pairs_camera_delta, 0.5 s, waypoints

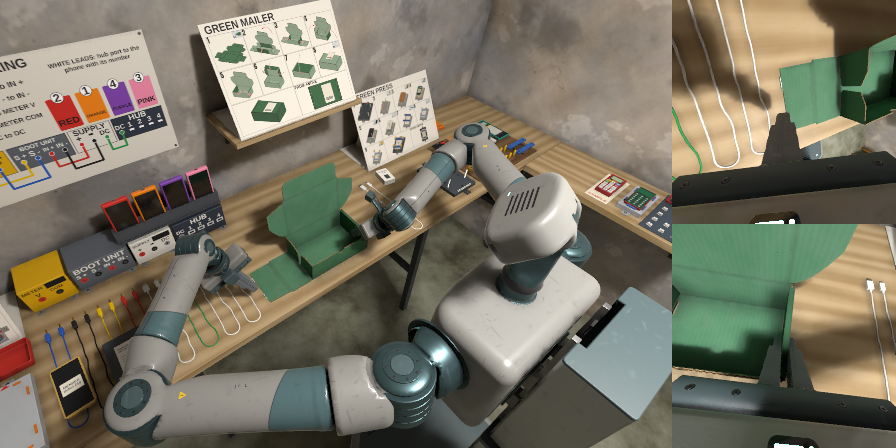R 69 26 1258, -39 19 90, 79 -42 44, 9. L -238 178 1079, 31 46 83, 73 -68 10, 0. Base. Camera 951, 2 -70 -71

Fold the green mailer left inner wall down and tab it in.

R: position x=+2 y=-1 z=+2 rotation rx=-2.9 ry=-2.6 rz=+2.4 grip=-3 | L: position x=+3 y=+19 z=+21 rotation rx=+0.5 ry=-0.2 rz=-0.5 | base forward=+0 left=+0 turn_left=+0.0
